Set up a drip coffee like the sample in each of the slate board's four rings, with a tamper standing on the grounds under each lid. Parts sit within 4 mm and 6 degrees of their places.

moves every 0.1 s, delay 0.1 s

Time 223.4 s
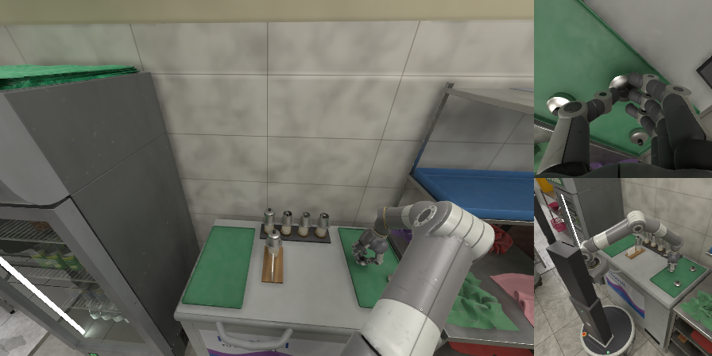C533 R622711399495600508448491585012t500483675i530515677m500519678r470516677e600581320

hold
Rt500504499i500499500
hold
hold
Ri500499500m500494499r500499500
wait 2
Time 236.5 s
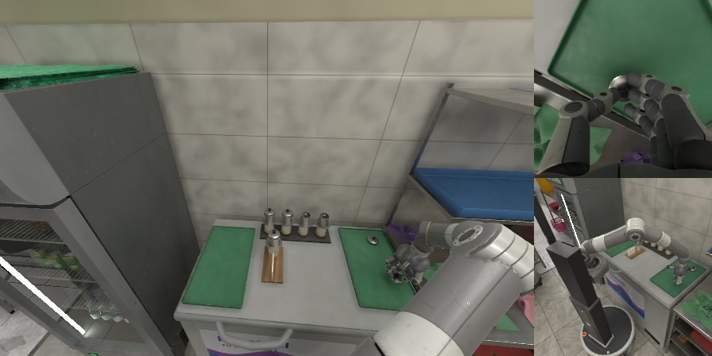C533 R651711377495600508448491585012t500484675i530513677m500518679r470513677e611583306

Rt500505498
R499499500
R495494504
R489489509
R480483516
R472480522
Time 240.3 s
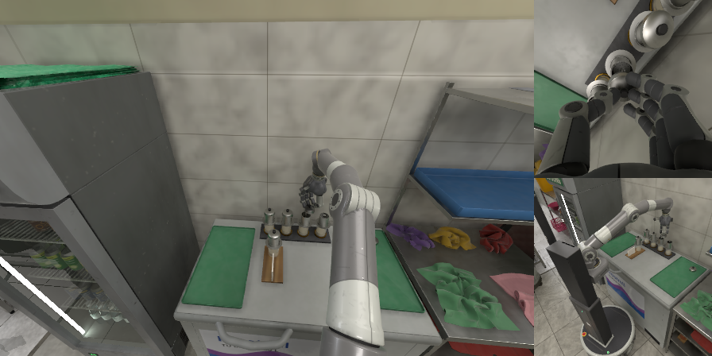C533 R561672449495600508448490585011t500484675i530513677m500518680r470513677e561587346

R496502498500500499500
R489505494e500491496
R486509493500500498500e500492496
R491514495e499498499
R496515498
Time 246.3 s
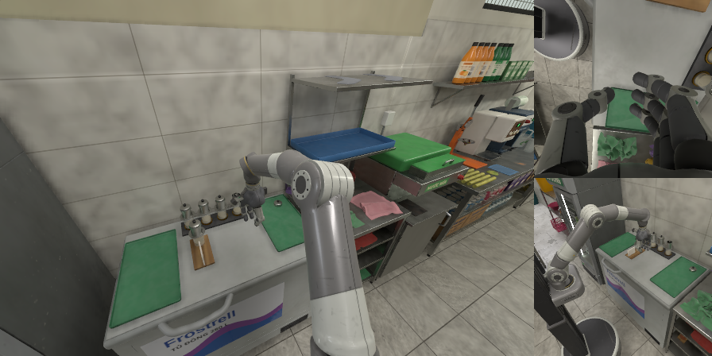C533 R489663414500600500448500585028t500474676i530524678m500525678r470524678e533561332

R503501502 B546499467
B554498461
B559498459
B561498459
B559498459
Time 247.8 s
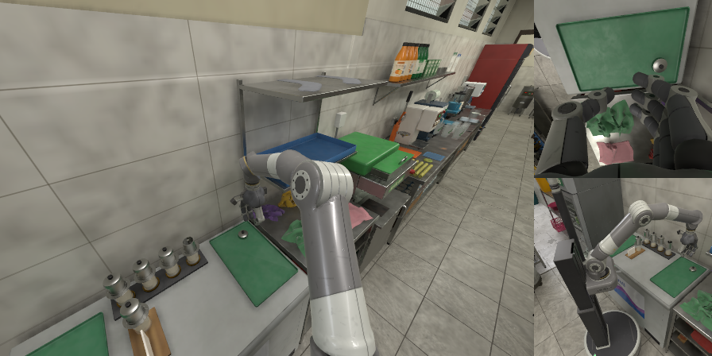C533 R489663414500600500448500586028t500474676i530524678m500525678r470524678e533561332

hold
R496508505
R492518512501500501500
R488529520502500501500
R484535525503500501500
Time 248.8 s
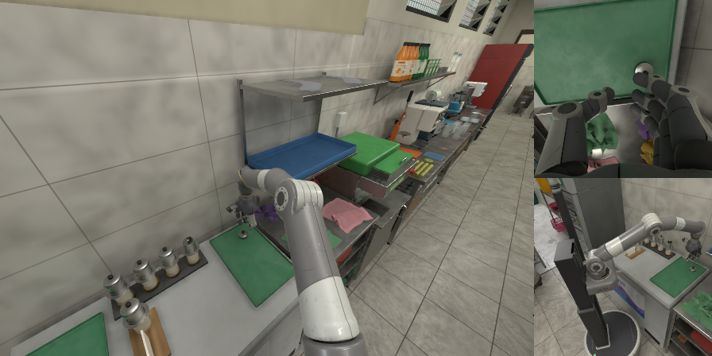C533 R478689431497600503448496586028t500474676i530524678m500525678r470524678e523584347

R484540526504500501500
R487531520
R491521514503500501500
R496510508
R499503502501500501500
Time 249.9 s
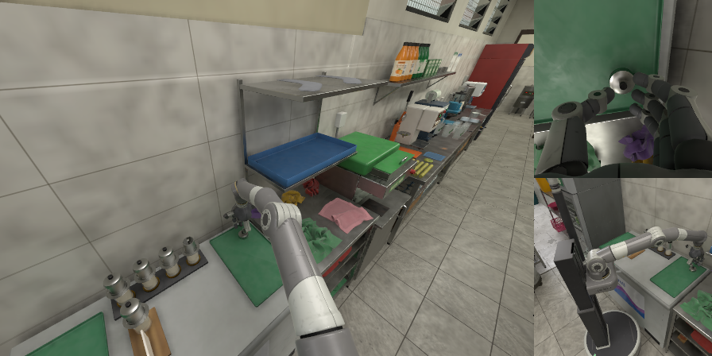C533 R470708443495600508449490585028t500474676i530524678m500525678r470524678e515608354

hold
hold
hold
R501508500
R501517501
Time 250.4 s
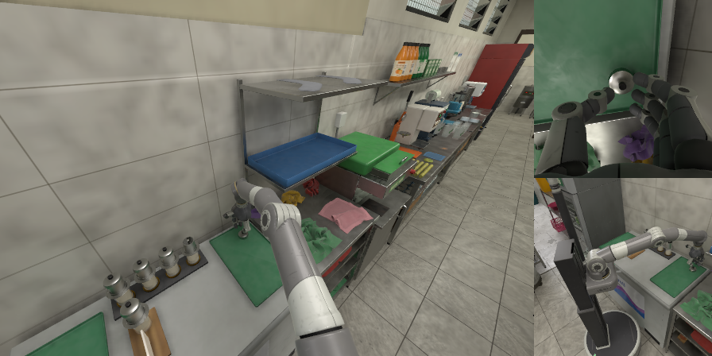C533 R470708444495600508449490585028t500474676i530524678m500525678r470524678e514608354

R500520501
R500516501
R500509500
hold
hold
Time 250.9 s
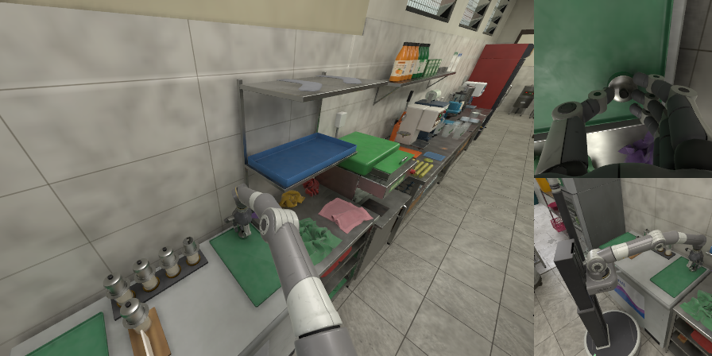C533 R470716444495600508449490585028t500474676i530524678m500525678r470524678e514614355

Rt500504500i500496500m500496500r500496500
Rt500511500i500489500m500488500r500489500
Rt500502500i500499500m500498500r500499500
Rt500506498i500497499m500497499r500497499
Rt500505498i500499499m500498498
Rt500506498i500497499m500496498r500497499
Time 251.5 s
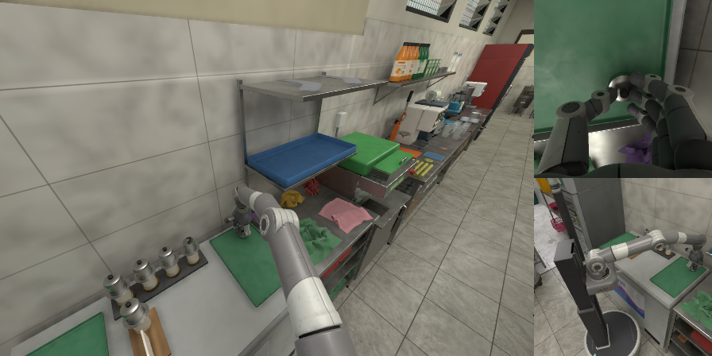C533 R470716444495600508449490585018t500479675i530519678m500520678r470519678e514614355

Rm500496499
hold
Ri500499500m500496499
Rt500503499i500499500r500499500
hold
Ri500499500r500499500
R500500500
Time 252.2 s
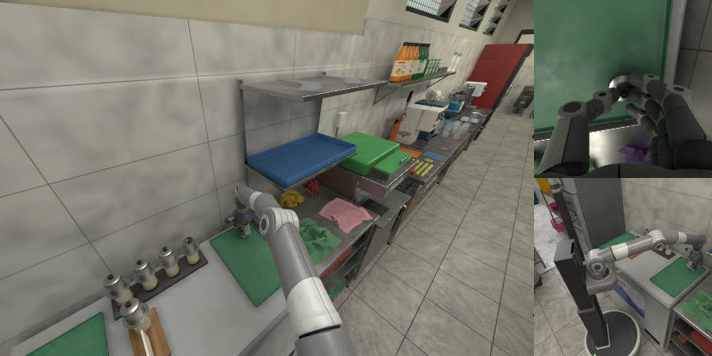C533 R470716444495600508449491585014t500483674i530516677m500520678r470516677e514614355

R500499500
R500498501t500503499
R500495501m500496499
R500492500
R500489500r500499500
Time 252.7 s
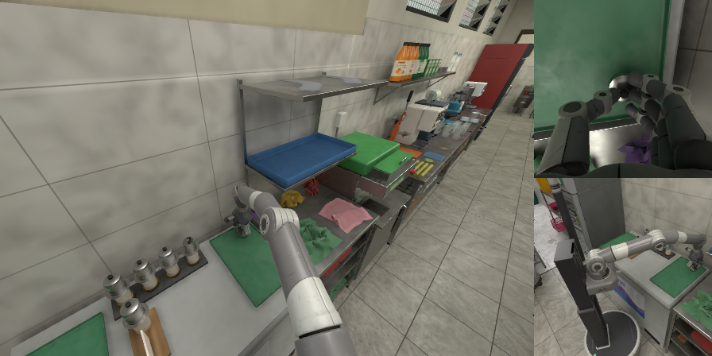C533 R470715444495600508449490585013t500483674i530516677m500519678r470516677e514613354

R500488500i500499500
R500492500
Rm500496499
hold
hold
R496494496
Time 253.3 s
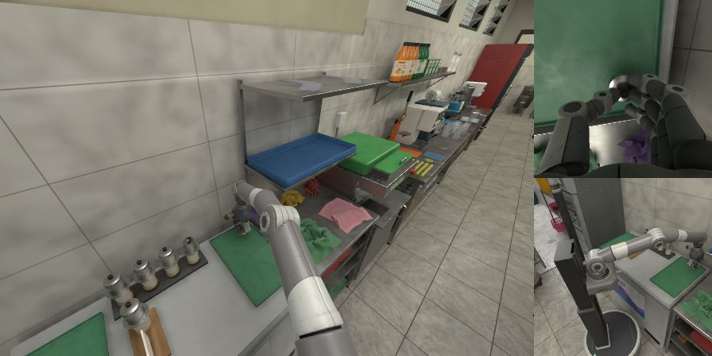C533 R470711444495600508449490585012t500483674i530515677m500519678r470515677e514610354

R490486492
R481478485
R474474479e495474492
R468471476
R465469474
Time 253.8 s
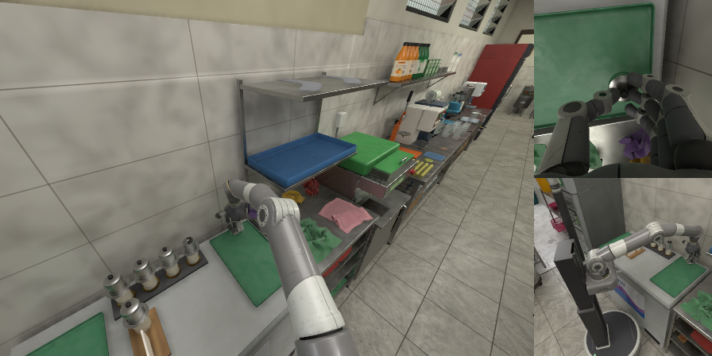C533 R460701436495600509449490585012t500483674i530515677m500519678r470515677e513601351

R464469472
R464469472
R464470472
R463471472
R463471472
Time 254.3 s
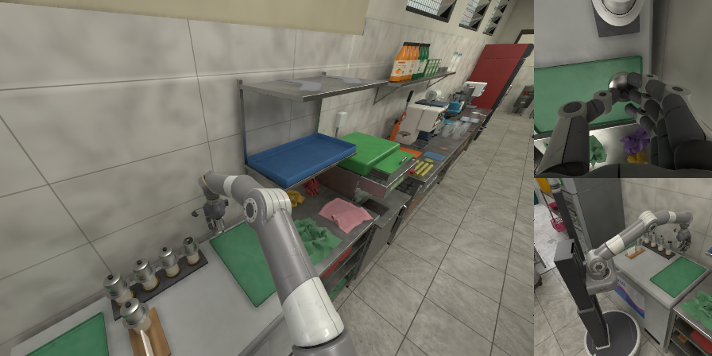C533 R440684421495599509449490585012t500483674i530515677m500519678r470515677e505587343

R463473472
R464479473
R466486474
R474492480
R483497487
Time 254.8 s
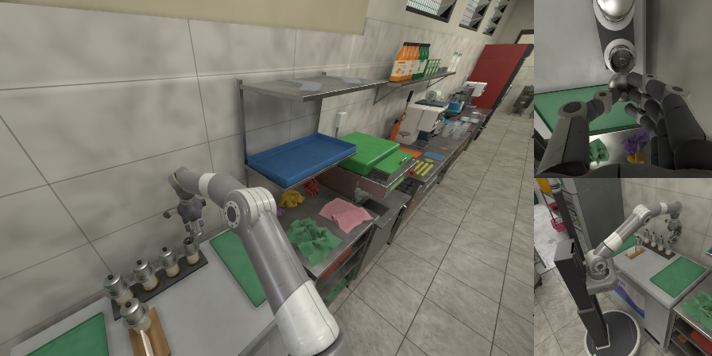C533 R421672406495600508449490585012t500483674i530515677m500519678r470515677e495581334

R492499494
R498500498
hold
hold
R492503497498500499500
R484507494497500498500
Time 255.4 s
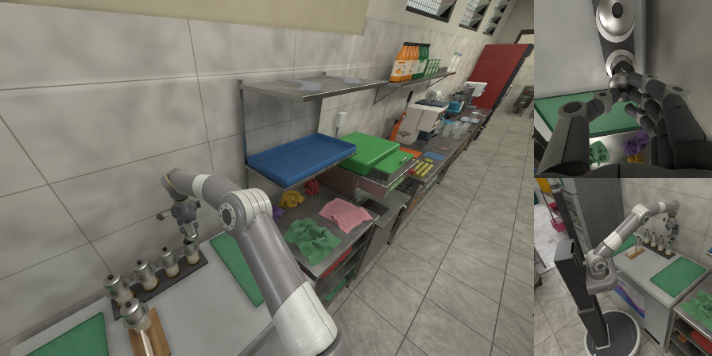C533 R417672403495600508449490585012t500483674i530515677m500519678r470515677e492581333

R486512495498500498500
R494514497
R500513500
R501510501500500500500
R500507500
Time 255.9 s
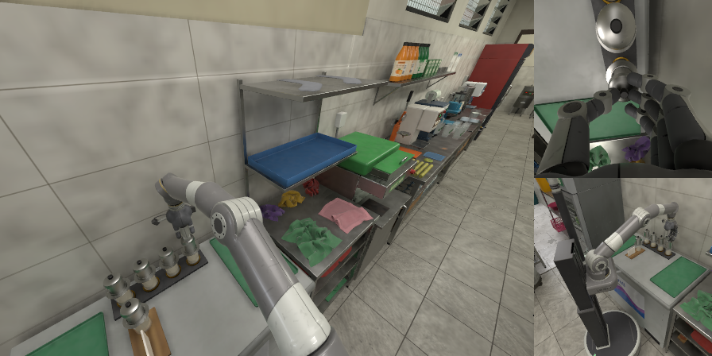C533 R412678401497600505449494586012t500483674i530515677m500519678r470515677e486588333

hold
hold
hold
Rt500502500m500497499
Rt500501500m500499500
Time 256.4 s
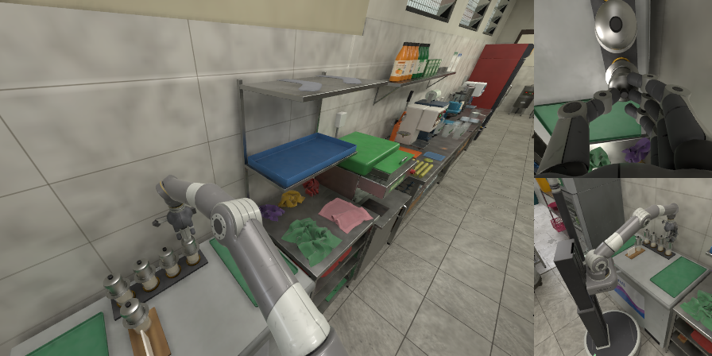C533 R412680401498600505449495586012t500483674i530515677m500519678r470515677e486589334

Rt500499500i500501500m500501500r500501500
Rt500498500i500503500m500502500r500503500
Rt500496500i500504500m500503500r500504500
Rt500495500i500505500m500505500r500505500
Rt500486501i500514501m500512500r500513501
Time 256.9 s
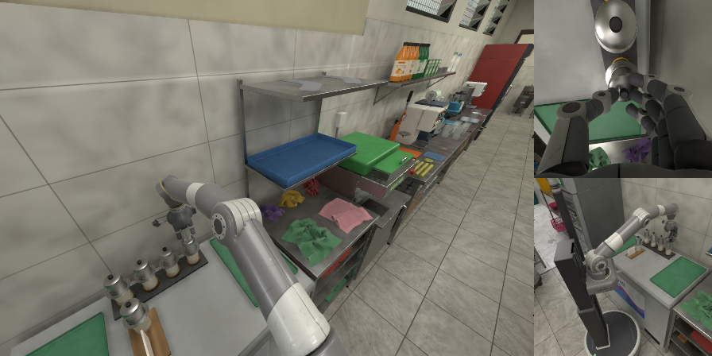C533 R412680401498600505449495586017t500481674i530517677m500521678r470518677e486589334

Rt500484501i500517501m500513500r500516501
Rt500486501r500514501
hold
Rt500495500r500504500
hold
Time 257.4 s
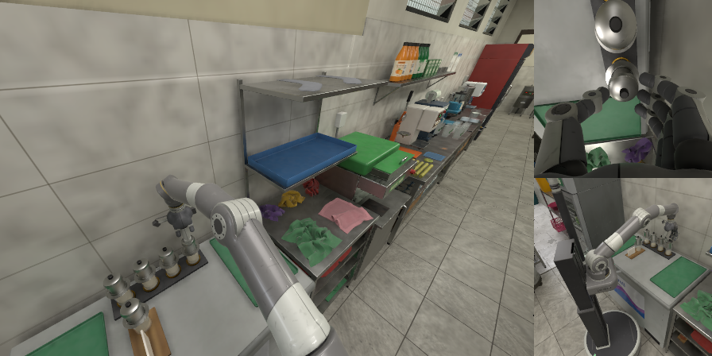C533 R412680401498600505449495586047t500465675i530534678m500535678r470534678e486589334

R500498500
R500491500
R501482499
R503471497
R505465494e508482495
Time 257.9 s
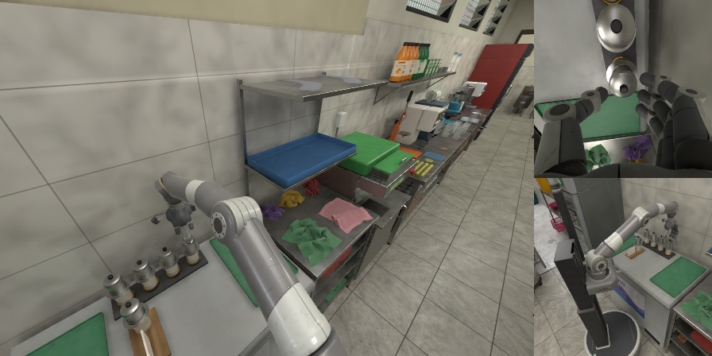C533 R413674401498600505449495586049t500463675i530535678m500535678r470535678e487587333

R512468486
R519475478
R525478472
R528481468
R528483467
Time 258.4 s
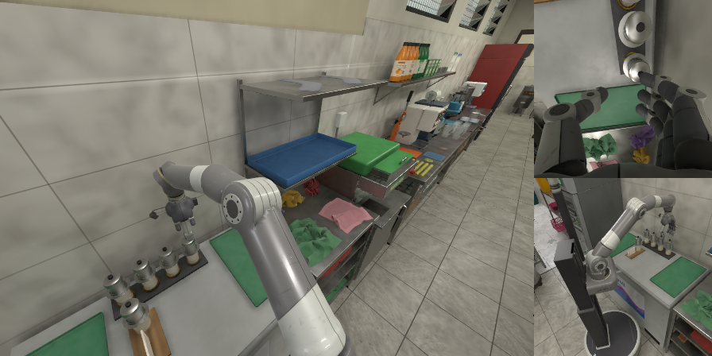C533 R422659390497600506448494585049t500463675i530535678m500535678r470536678e497569327

R526484468
R521487475
R514492483
R507497492
hold
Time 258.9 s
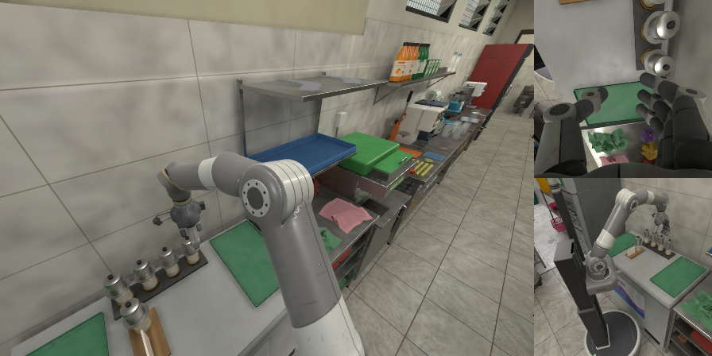C533 R434652377497600506449494586049t500463675i530535678m500535678r470536678e509553315

hold
hold
hold
hold
hold
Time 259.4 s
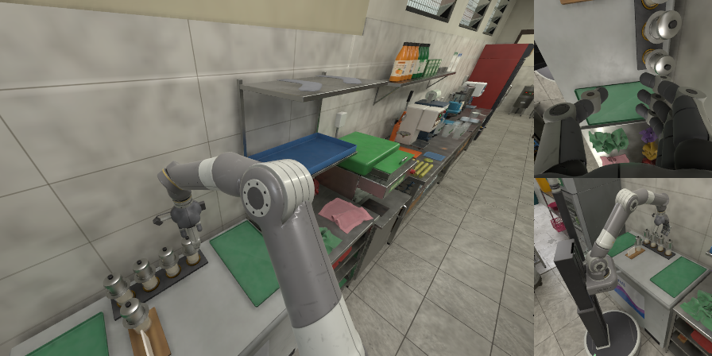C533 R434652377498600505449494586049t500463675i530535678m500535678r470536678e509553315

hold
hold
hold
hold
hold
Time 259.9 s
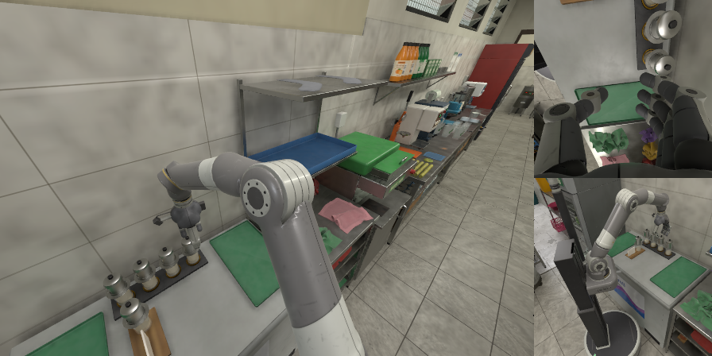C533 R434652377498600505449495586049t500463675i530535678m500535678r470536678e509553315

done
